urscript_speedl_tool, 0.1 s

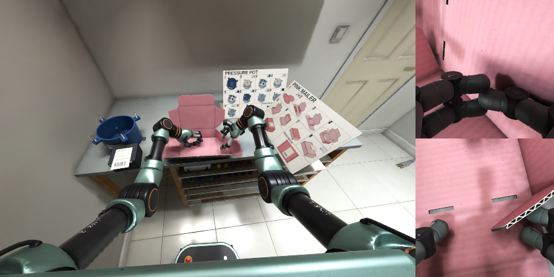R 80 587 507, -54 84 5, 8 0 100, 68, tips 0 -43 142, 12 44 143, -12 42 143. L -49 604 517, 66 71 23, -68 70 -21, 0, tips 0 4 127, 12 -4 130, -12 -4 130. Base. Head -3 48. Camera 1422, 0 74 67, 100 0 0

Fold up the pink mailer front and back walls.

speedl(in_tool([0.080, -0.024, 0.052, -0.02, 0.02, 0.06]), a=5) # right
rq_move(119) # right
set_thumb([0.000, 0.000, 0.000]) # right
set_index([0.000, 0.000, 0.000]) # right
set_middle([0.000, 0.000, 0.000]) # right
speedl(in_tool([0.000, 0.000, 0.000, 0.00, 0.00, 0.00]), a=5) # left
rq_move(255) # left
set_thumb([0.000, 0.000, 0.000]) # left
set_index([0.000, 0.000, 0.000]) # left
set_middle([0.000, 0.000, 0.000]) # left
set_base([0.000, 0.000, 0.00])
set_head([0.00, 0.00])
